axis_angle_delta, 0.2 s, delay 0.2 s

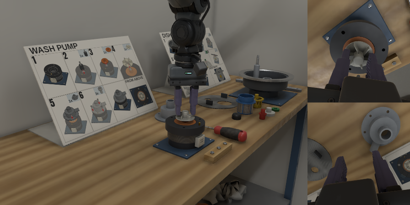R 561 -172 152, 0 0 -100, 39 92 0, 46. L 422 39 104, 0 0 -100, -72 -69 0, 30. Base. Camera -4 689 374, 61 -73 -31, -77 -64 0

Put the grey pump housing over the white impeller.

right position: 1.3 4.7 -1.3; rotation: 0.26 0.12 0.96 1.6
left position: -1.0 3.2 4.4; rotation: 0.00 -0.01 -1.00 2.3
base: 0.0 0.0 0.0
